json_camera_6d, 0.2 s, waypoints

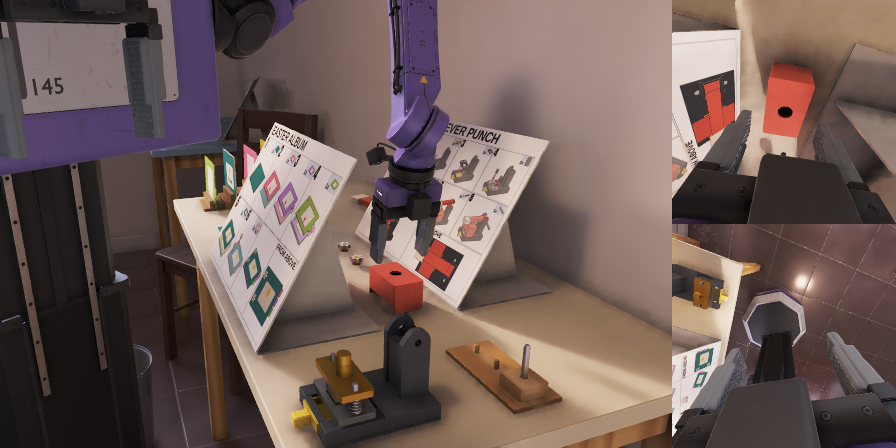R -181 -68 409, 1 95 30, -63 24 -74, 94. L 103 42 920, -7 88 48, -92 12 -36, 72. Base. Camera 1190, -1 -95 -30
{"right": {"position": [-0.181, -0.068, 0.409], "rotation": [0.779, 0.181, -0.600, -0.627, 0.239, -0.742], "gripper": 0.094}, "left": {"position": [0.103, 0.042, 0.920], "rotation": [0.377, 0.467, -0.800, -0.923, 0.123, -0.363], "gripper": 0.072}, "base": [0.000, 0.000, 0.000]}

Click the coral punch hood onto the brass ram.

{"right": {"position": [-0.182, -0.068, 0.409], "rotation": [0.779, 0.181, -0.600, -0.627, 0.240, -0.742], "gripper": 0.094}, "left": {"position": [0.103, 0.044, 0.921], "rotation": [0.377, 0.465, -0.801, -0.924, 0.125, -0.362], "gripper": 0.072}, "base": [0.000, 0.000, 0.000]}
